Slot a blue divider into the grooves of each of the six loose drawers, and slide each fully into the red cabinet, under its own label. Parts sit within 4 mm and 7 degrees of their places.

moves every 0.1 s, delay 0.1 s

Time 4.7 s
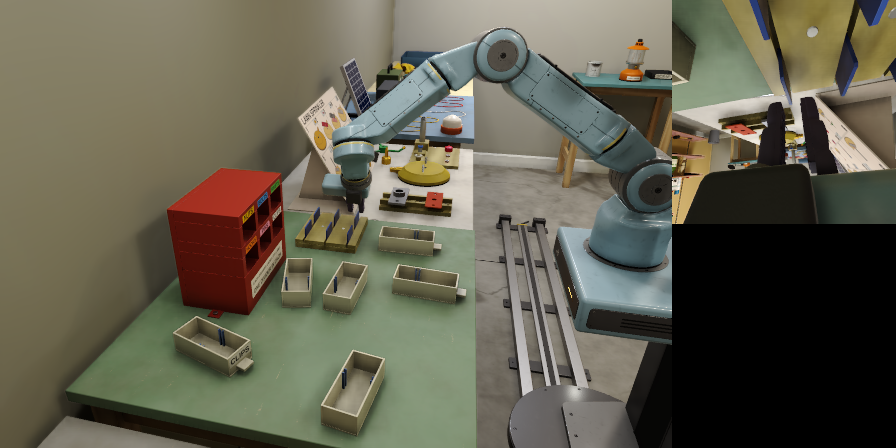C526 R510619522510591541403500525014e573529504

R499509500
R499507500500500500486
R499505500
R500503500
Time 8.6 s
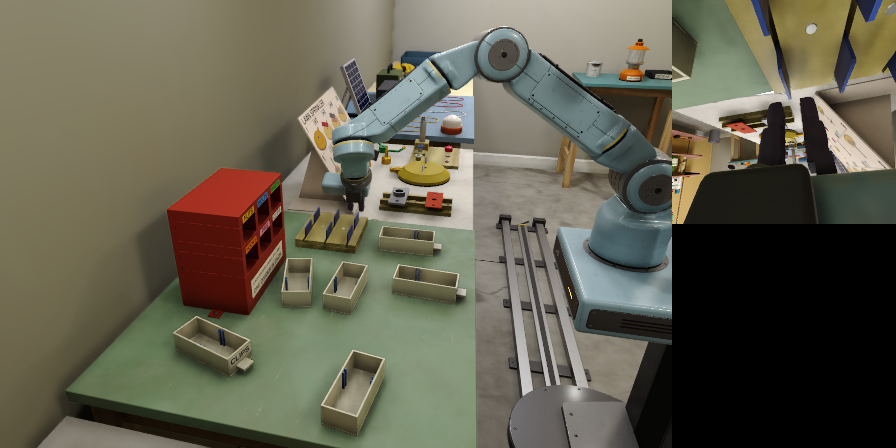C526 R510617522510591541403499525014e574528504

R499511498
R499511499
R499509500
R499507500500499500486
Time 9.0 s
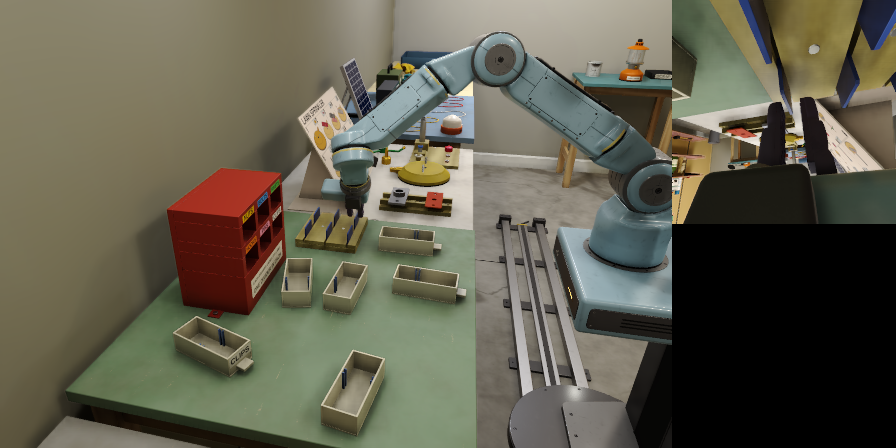C526 R509621521510591541403499525014e572531503

R500504500
R500503500
hold
hold
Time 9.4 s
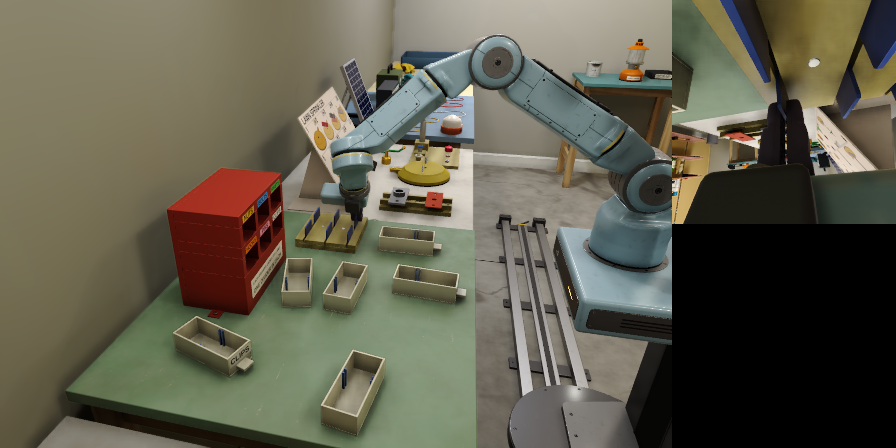C526 R509623521509591541403499524002e571531503

hold
hold
R501499500
R500494500
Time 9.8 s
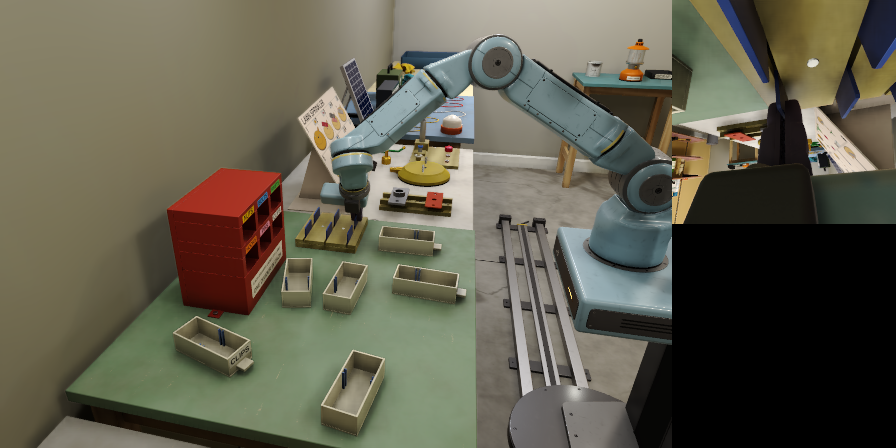C526 R509623521509591541403499524002e571531503

R500484498500499500500
R499476493500496500500
R498477480500487500500
R496482466500478500500
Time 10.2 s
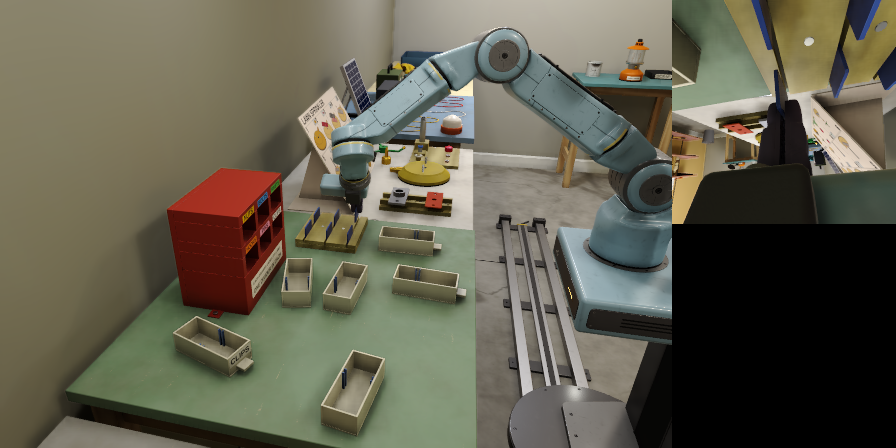C526 R508614517506591542401499515001e575526501

R494489451500469500500
R493497443500464500500
R493501437500461500500e506492484
R493500437500460500500e504495487
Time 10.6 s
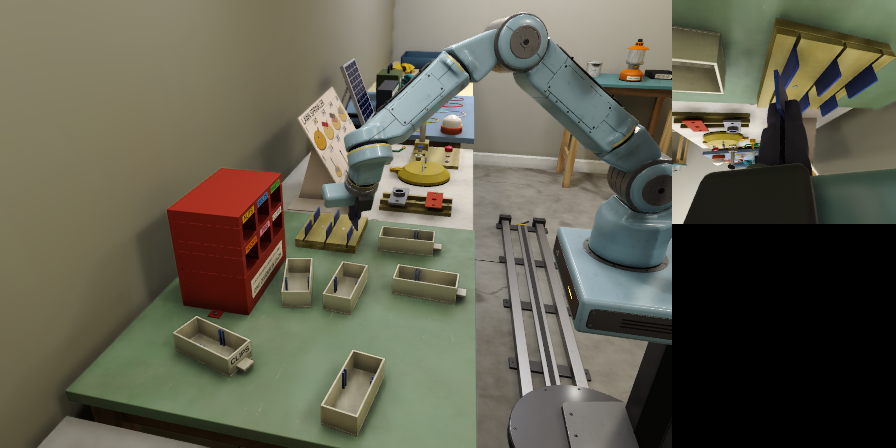C526 R505612493484590540407499463001e578521493

R492500436500459500500
R492500436500460501500
R494501440499462500500
R494503446499465500500
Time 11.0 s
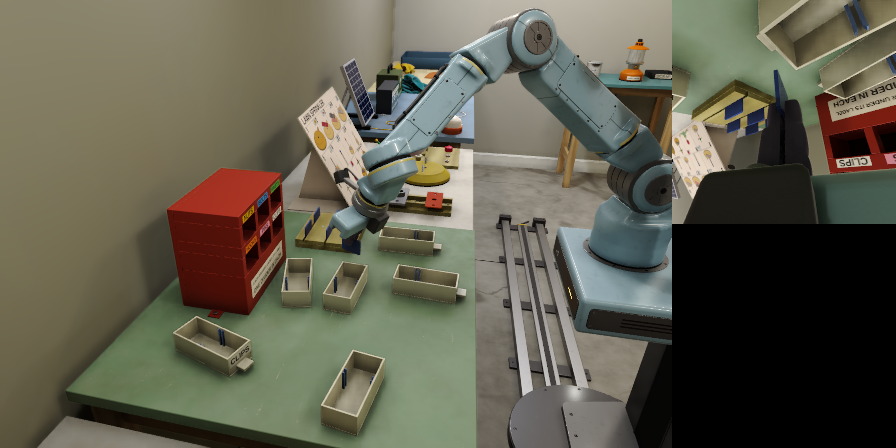C526 R502612466464590523445500416001e579521488

R495506463500476500500
R497507479500486500500
R499505491
R500504498
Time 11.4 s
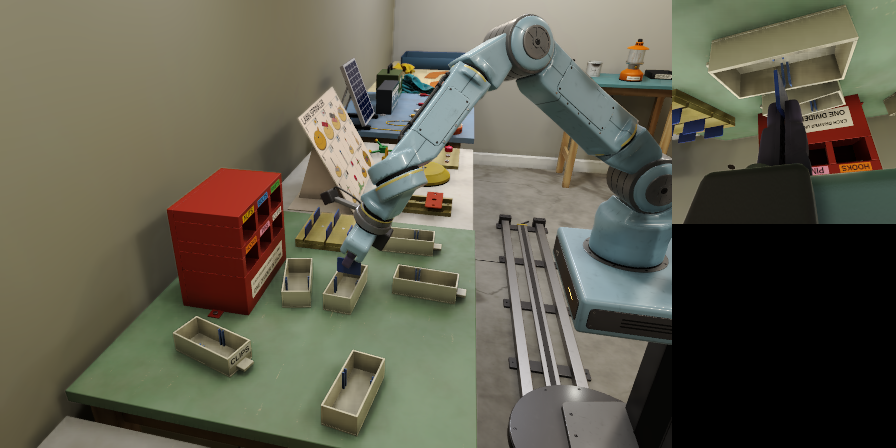C526 R500614454459590513468500405001e577523486

R500502501500500500500
hold
hold
hold
R499501500
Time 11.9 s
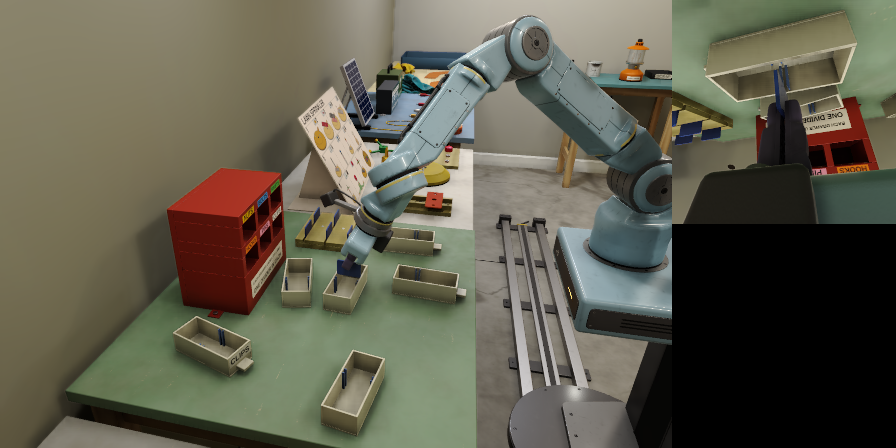C526 R500615454459590513468500405001e577523486

R498502500
R498505501
R498506501500499500500
R498509500
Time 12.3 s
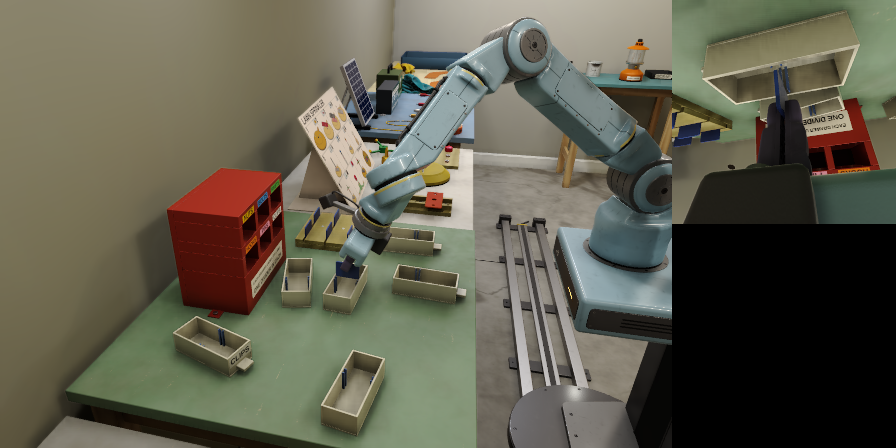C526 R499616455459590513469500405001e576525486

R499511500
R500514500
R500516500
R500515500
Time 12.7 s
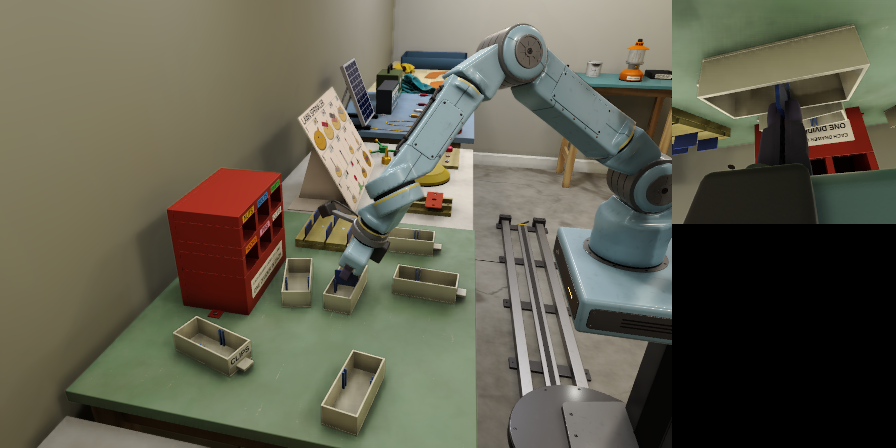C526 R499622455459590513469500405001e574527485

R500511500
R500507500
R500505500
hold
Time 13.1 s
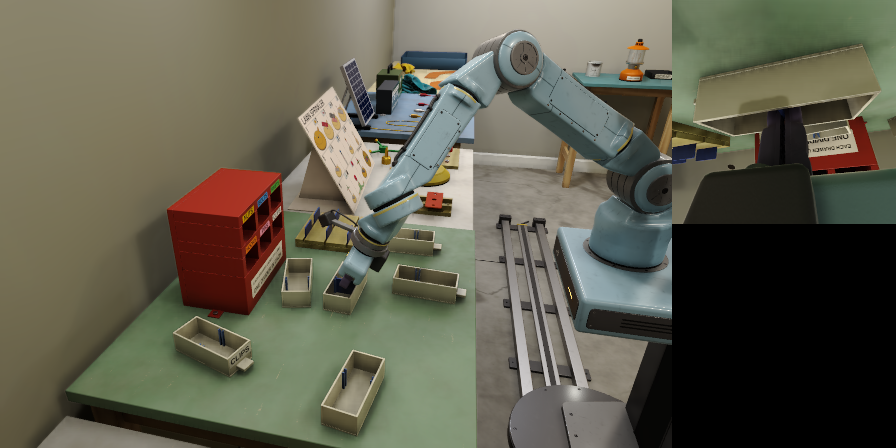C526 R499625455459590513469500405001e573529484

hold
R500502500500500500510
R500500499500500500508
hold
hold
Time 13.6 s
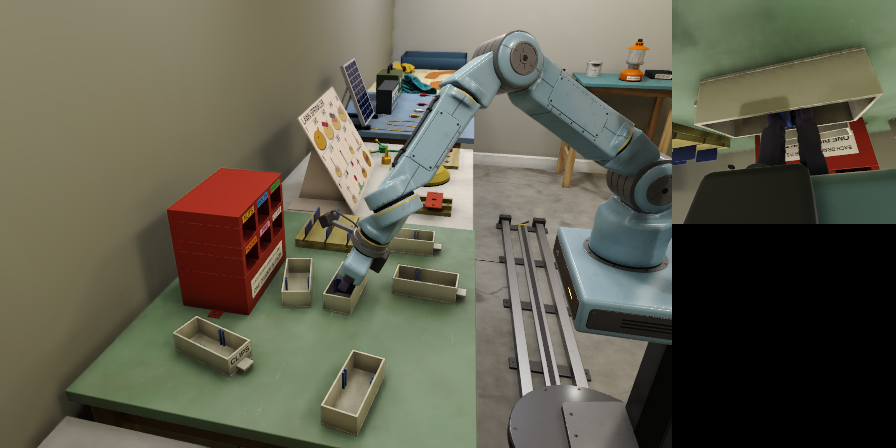C526 R499625454459590513469500405014e573529484

hold
hold
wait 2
R500497501
R500493501500501500500
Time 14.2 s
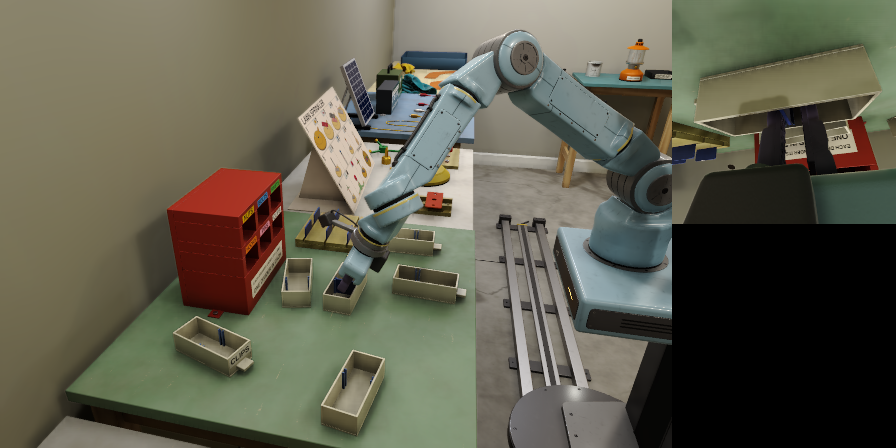C526 R499625454459590513469500405014e573529484

R500486502496504500500
R500481503491509499500
R500480507483520497500
R499483508475530495500
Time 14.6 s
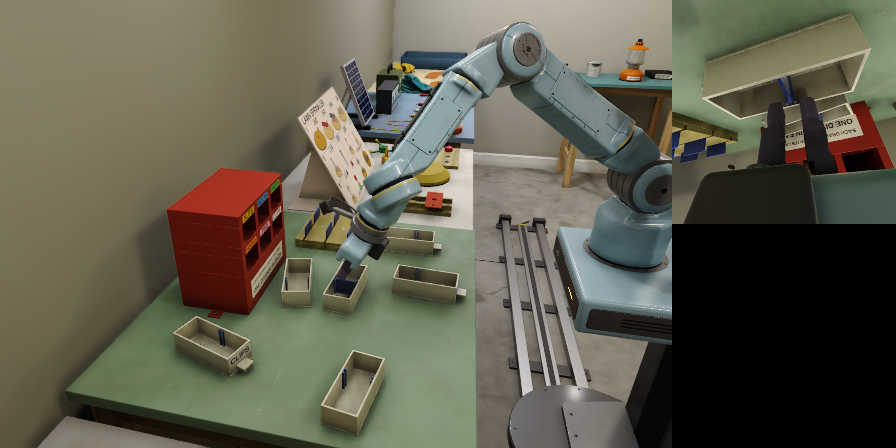C526 R499617456462592506454487412014e575525490

R499488509471535493500e500502537
R499490509470538490500
R499496509471539487500
R499502509471539484500
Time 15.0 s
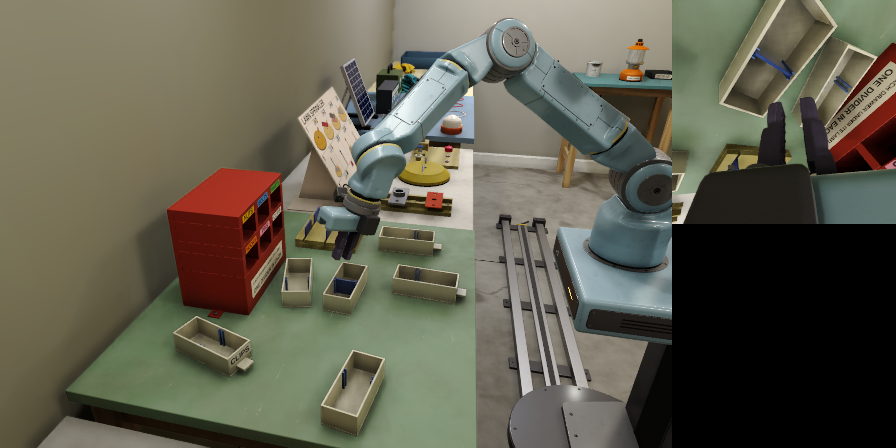C526 R499613460472595483413468462014e575527505

R499508510472539482500
R499511510475536480500
R500511507481529482500
R500510505487521486500
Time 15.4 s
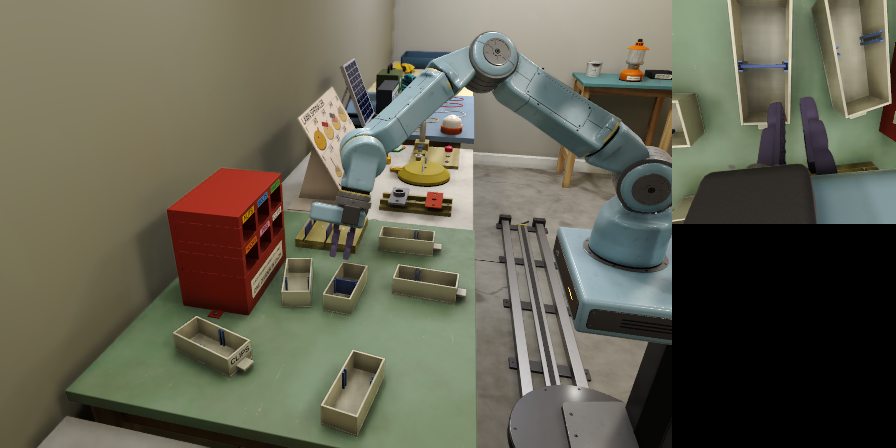C526 R499617464483590460403491522014e572535518

R500507502493511493500
R499504501497504498500
hold
hold
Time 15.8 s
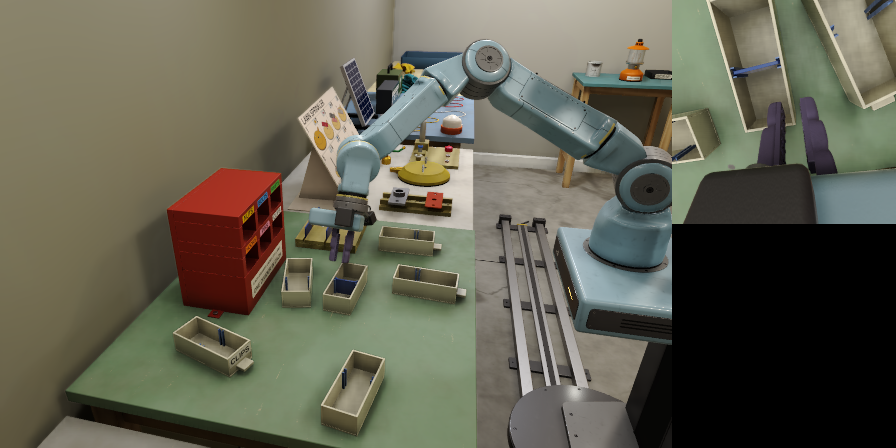C526 R498619464484588455405499533014e571538520

R500503500500499499500
R500507500
R499511500
R499512500
R499510501
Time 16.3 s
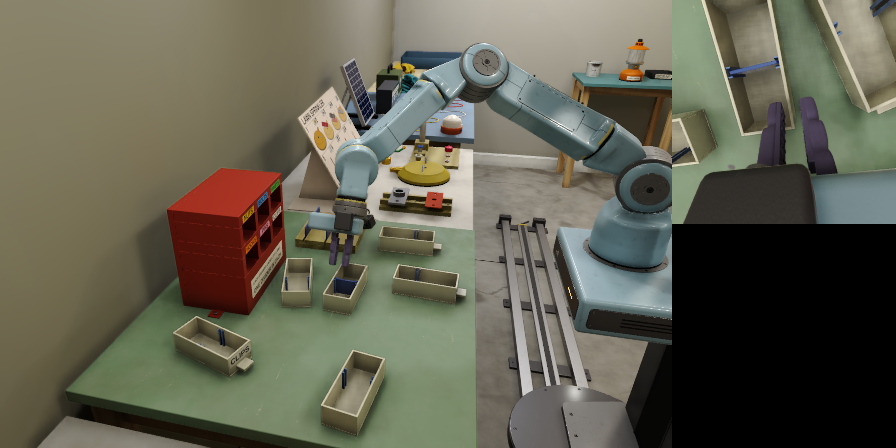C526 R498622464485588455405500532014e570540520

R499508501500500500486
R500506500
R500504500
R500501500
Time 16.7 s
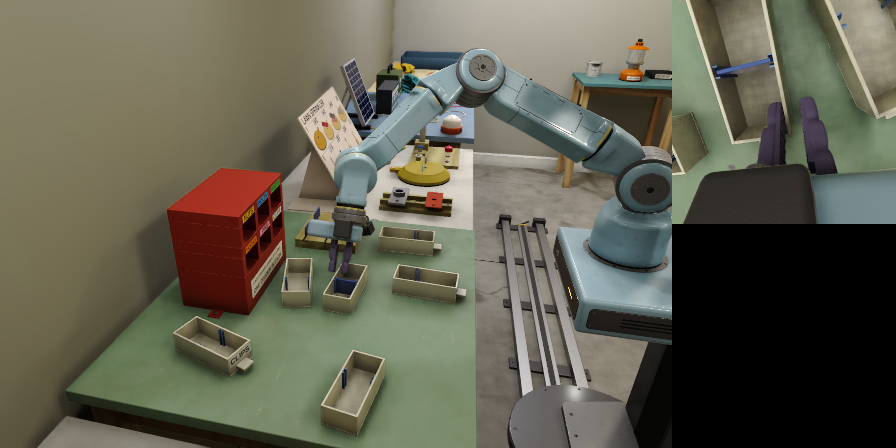C526 R498626464485588455405500532014e569542520

hold
hold
hold
hold
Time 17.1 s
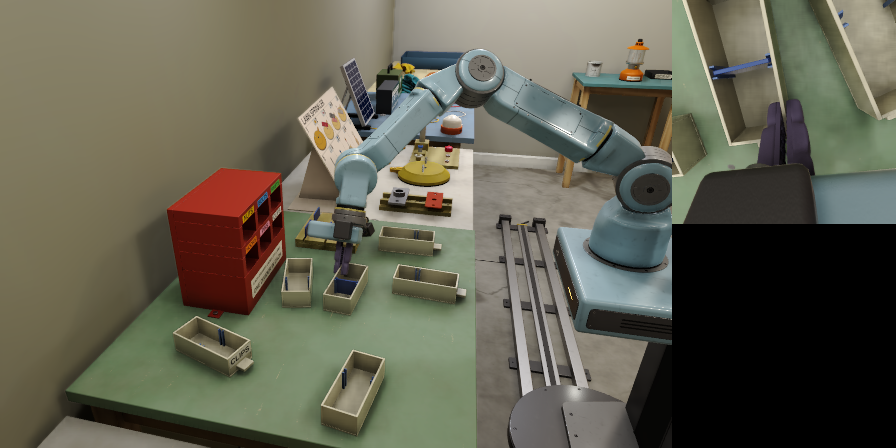C526 R498626464485588455405500532002e569542520

hold
R500497500
R500492500
R500483499500501500500
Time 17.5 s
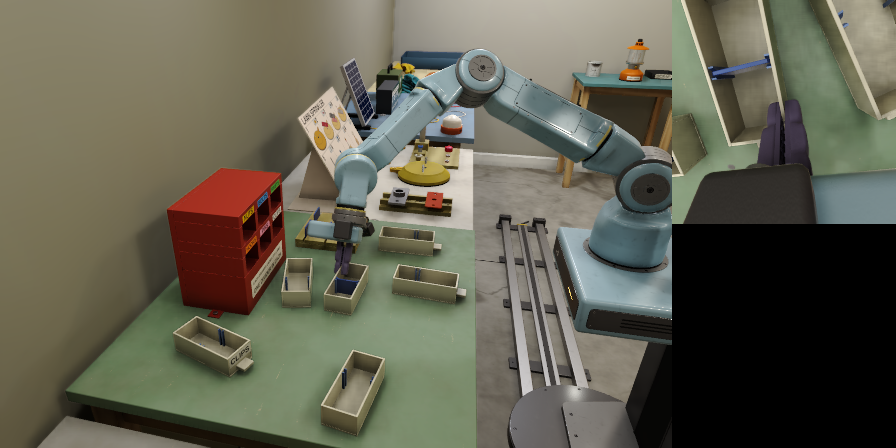C526 R498625464485588455405500532002e569541520

R499475498500504500500
R497470494499514500500
R495470489498525501500
R494474485499532501500
